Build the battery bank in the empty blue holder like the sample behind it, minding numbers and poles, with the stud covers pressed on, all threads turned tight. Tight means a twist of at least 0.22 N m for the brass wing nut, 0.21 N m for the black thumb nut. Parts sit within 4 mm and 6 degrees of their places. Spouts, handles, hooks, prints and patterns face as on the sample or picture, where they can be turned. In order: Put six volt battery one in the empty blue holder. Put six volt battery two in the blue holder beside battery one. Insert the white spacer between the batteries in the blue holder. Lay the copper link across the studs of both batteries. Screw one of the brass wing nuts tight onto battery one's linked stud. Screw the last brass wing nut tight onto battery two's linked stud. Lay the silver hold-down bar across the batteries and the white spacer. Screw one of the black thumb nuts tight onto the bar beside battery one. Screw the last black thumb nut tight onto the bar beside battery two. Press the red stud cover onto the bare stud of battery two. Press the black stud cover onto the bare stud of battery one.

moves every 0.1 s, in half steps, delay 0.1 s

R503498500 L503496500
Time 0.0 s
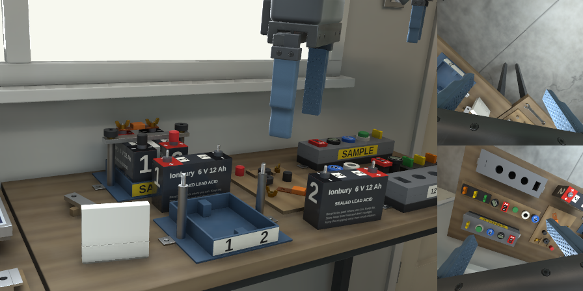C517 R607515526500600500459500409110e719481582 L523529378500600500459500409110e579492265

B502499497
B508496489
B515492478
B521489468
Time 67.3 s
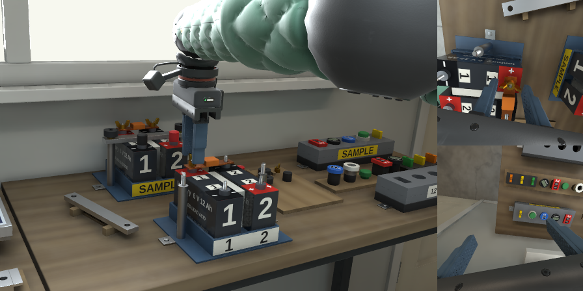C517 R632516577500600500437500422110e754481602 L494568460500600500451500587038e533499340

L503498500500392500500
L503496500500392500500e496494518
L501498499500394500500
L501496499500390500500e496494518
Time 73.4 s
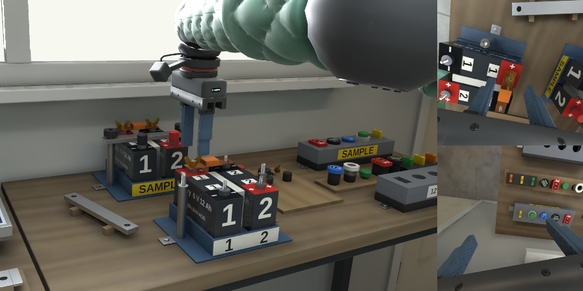C517 R632515577500600500437500422110e754481602 L495564463500600501442500581047e533497341

L566516595499418501500e481492597
L569520598500416500500e484492600
L569520595501414499500e487494603
L570520597501412499500e490498609
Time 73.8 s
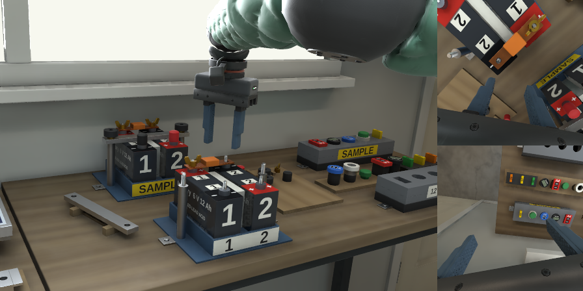C517 R631516577500600500437500422110e754481602 L508567482500600500407500538047e530494358

L569520595500414500500e494498610
L569520595500414500500e499494613
L567520597501414501500e502502610
L569520598501412501500e506504615
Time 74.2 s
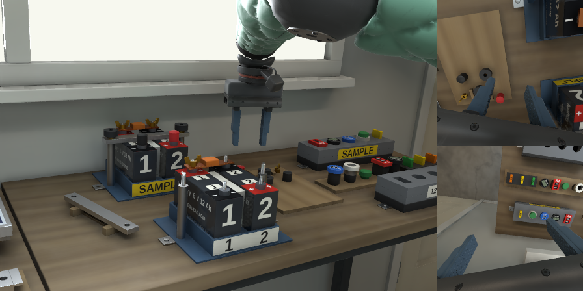C517 R632516577500600500437500422110e754481602 L523572503500600499403500475047e529491379

L569522595503414500500e511506616
L562524588501420499500e515506609
L553528577501428499500e516512599
L537532548501452501500
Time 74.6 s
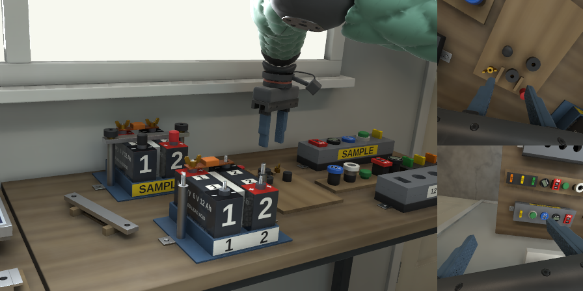C517 R632516577500600500437500422110e754481602 L537578524500600499437500423047e531491401

L515536518501480501500
L503524500
L499506496501500499500
hold
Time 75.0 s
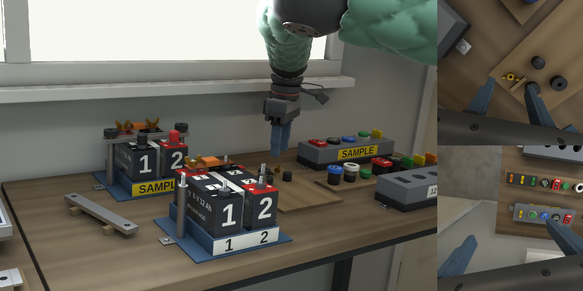C517 R632516577500600500437500422110e754481602 L542585531500600500455500411047e532493409

hold
hold
hold
L499498496
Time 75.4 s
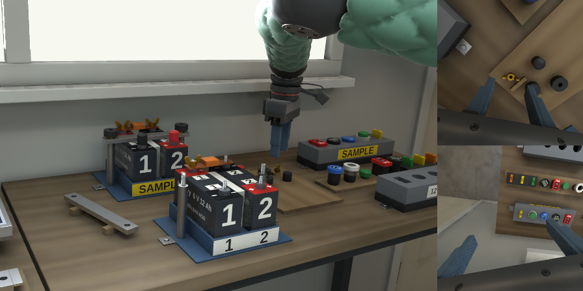C517 R632516577500600500437500422110e754481602 L542585531500600500455500411047e532493409

L499498493
hold
L500498497
hold
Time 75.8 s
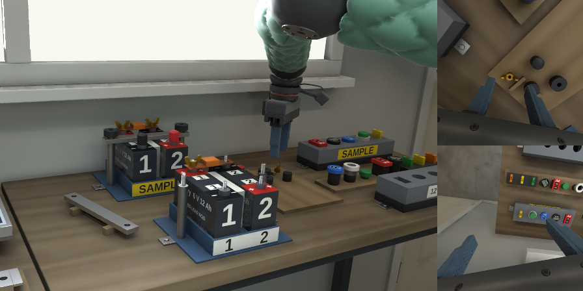C517 R632516577500600500437500422110e754481602 L541585531500600500455500411047e532493409

hold
L500508497500496500492
L501518496500492500500
L503528497500490500500
L501532499500492500500e501522521
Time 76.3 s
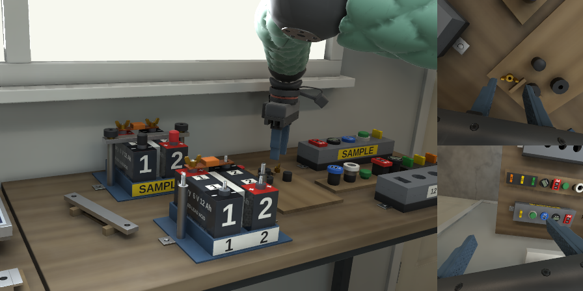C517 R632516577500600500437500422110e754481602 L541587531500600500457500410039e532495409

L500526497
L500516497
L501508496
hold
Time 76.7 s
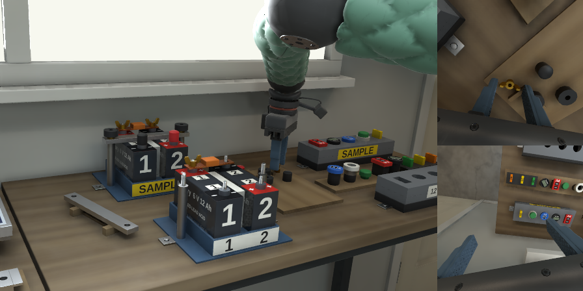C517 R632516577500600500437500422110e754481602 L541594531500600500461500408039e531497411

hold
L500496497501500501460
hold
hold
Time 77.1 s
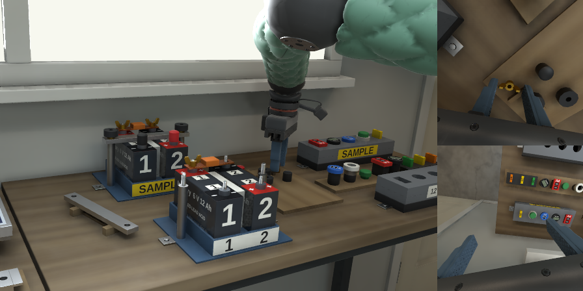C517 R632516577500600500437500422110e754481602 L541594531500600500461500408039e531497410

hold
hold
hold
L500480497
L499460496
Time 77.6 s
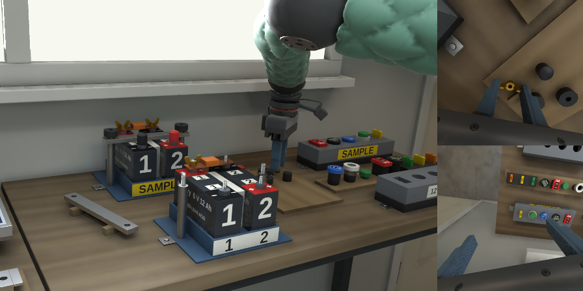C517 R632516577500600500437500422110e754481602 L541594530500600500461500408032e531497410

L493430482e501476487
L483410463500502500500e500464469
L469416438500506500500e495470443
L457438416499510499500e491484425
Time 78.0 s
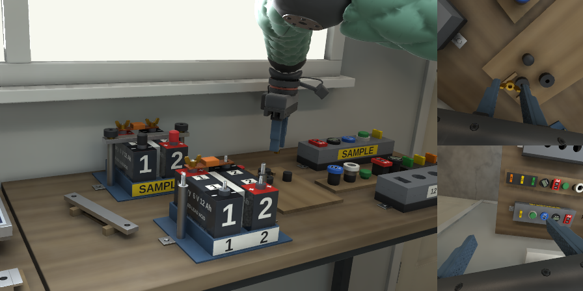C517 R632516577500600500437500422110e754481602 L539579526499600500459500409032e531490404

L448458402499512499500e489496412
L445472396500512500500e492502409
L443476394500510500500e495506407
L445476396500510500500e498510409
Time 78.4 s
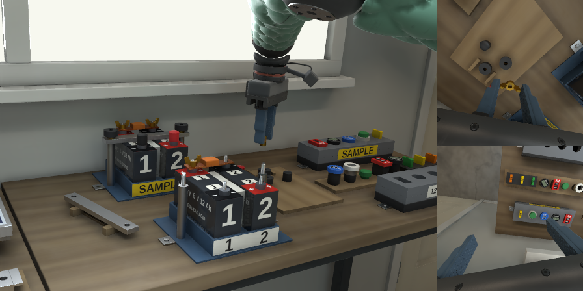C517 R632516577500600500437500422110e754481602 L528571505500600501452500412032e530487383

L444476395500512500500e502508411
L445476394499512501500
L447476398499510501500
L451478405500510500500e509514427
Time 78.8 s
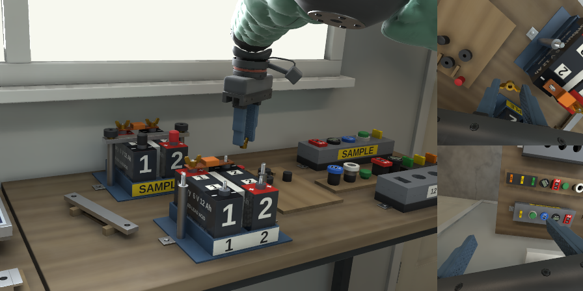C517 R632516577500600500437500422110e754481602 L516566483499600500445500417032e531488361

L464484429500508500500e509506449
L478488455
L490494479497502500500
hold
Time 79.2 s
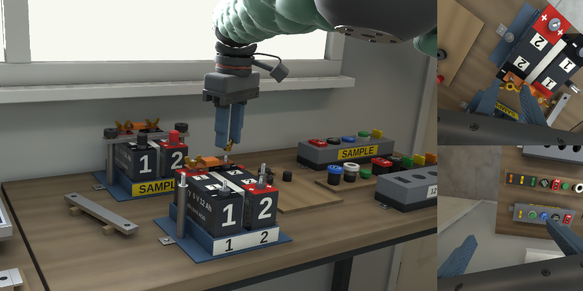C517 R632515577500600500437500422110e754481602 L508563469499600501441500419032e533489346

hold
hold
L501496499
hold
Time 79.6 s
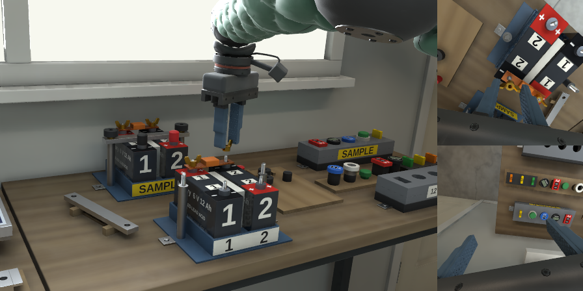C517 R632516577500600500437500422110e754481602 L508563469500600500441500420032e533489345

L503496500
hold
L503496500
hold
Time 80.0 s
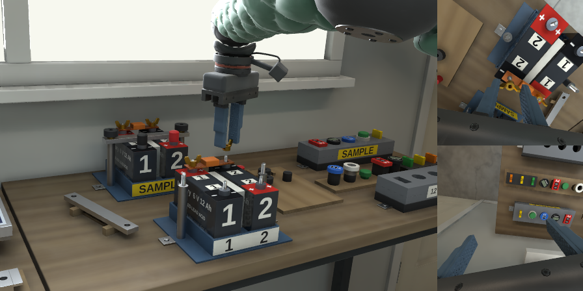C517 R632516577500600500437500422110e754481602 L508563469500600500441500420032e533489346

hold
L501498499
L501502499
L501506499500502500500
L501508499
L501508499
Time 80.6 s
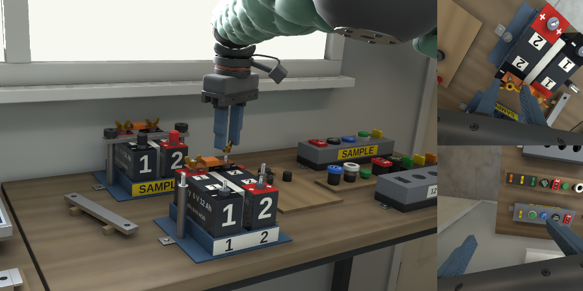C517 R632516577500600500437500422110e754481602 L508564469500600500440500420032e533490346

L501508499
L501508499
L501508499
L504506499
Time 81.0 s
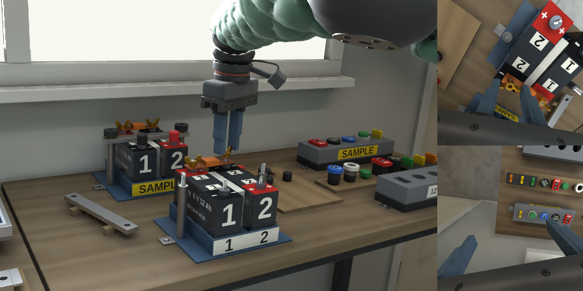C517 R632516577500600500437500422110e754481602 L508567469500600500440500420032e533491346

L504504499
L501500499
hold
hold
L501498499500546500500e496506513
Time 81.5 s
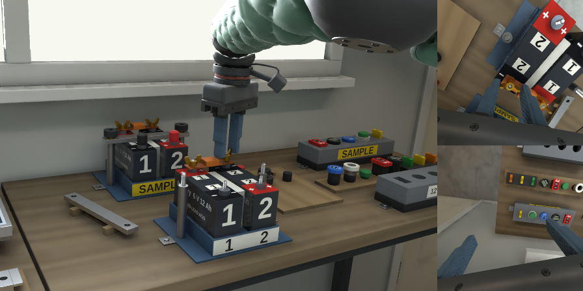C517 R632515577500600500437500422110e754481602 L509568469500600500440500420032e533491346

L501500499500592500500
L501500499500612500500e494514511
L501500499500612500500
L501500499500612500500e496510510
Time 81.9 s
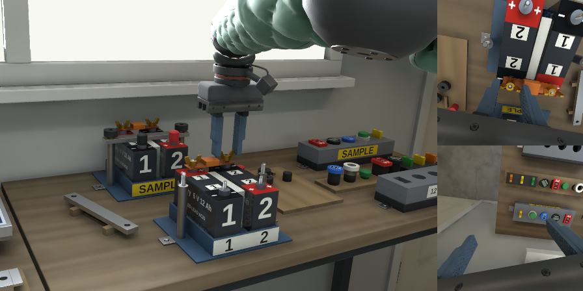C517 R632516577500600500437500422110e754481602 L509568469500600500407500463032e532493346

L501500499500610500500
L501500499500614500500e496510510
L501500499500612500500
L501500499500610500500e494512514
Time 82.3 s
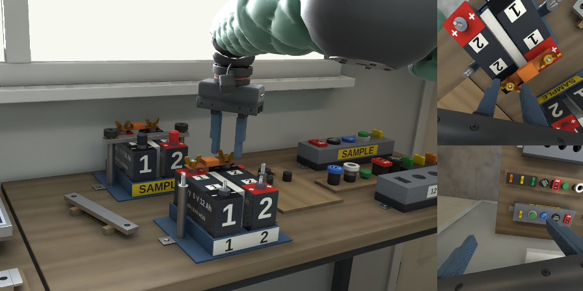C517 R632516577500600500437500422110e754481602 L509568469500600500410500544032e532495345

L501500499500610500500
L501500499500612500500e496510510
L501500499500612500500
L501500499500614500500e496506513
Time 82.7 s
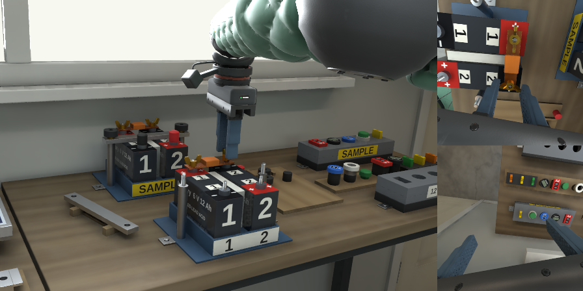C517 R632516577500600500437500422110e754481602 L509568469501600500471500596032e532497345

L501500499500612500500
L501500499500612500500
L501500499500612500500e496508513
L501500499500612500500
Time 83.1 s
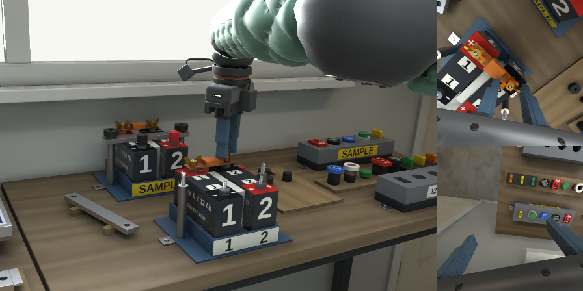C517 R632516577500600500437500422110e754481602 L509568469501600500552500585032e531498345

L501500499500606500500
L501500499500566500500e496508513
L501500499501524501510
L501500499501504501506
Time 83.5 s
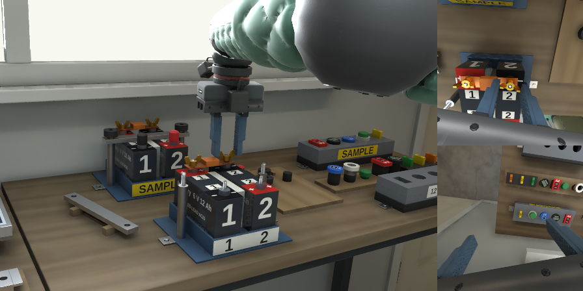C517 R632516577500600500437500422110e754481602 L509568469501600499595500532032e531499345

hold
hold
hold
hold
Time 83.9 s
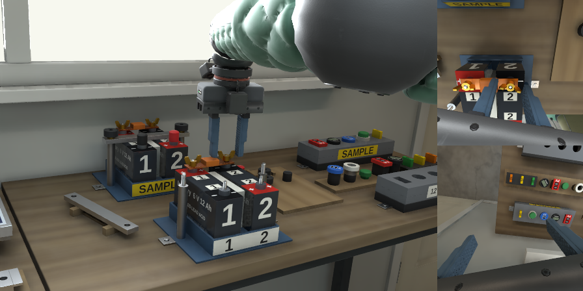C517 R632516577500600500437500422110e754481602 L509569469500600500595500530038e531499345

L501496499500492500500
L501494499500454500500
L501494499500412500500e497496514
L501496499500392500500
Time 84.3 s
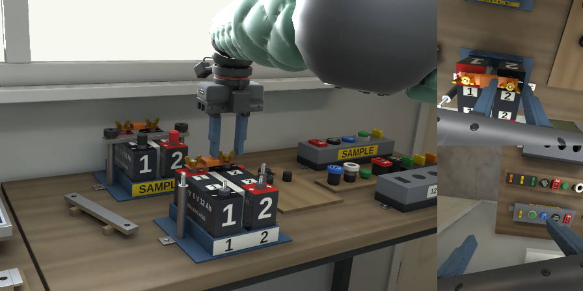C517 R632515577500600500437500422110e754481602 L509568469500600500586500551038e531499345

L503496500500388500500e497494514
L503496500500388500500
L503496500500390500500e497492517
L501498499500388500500
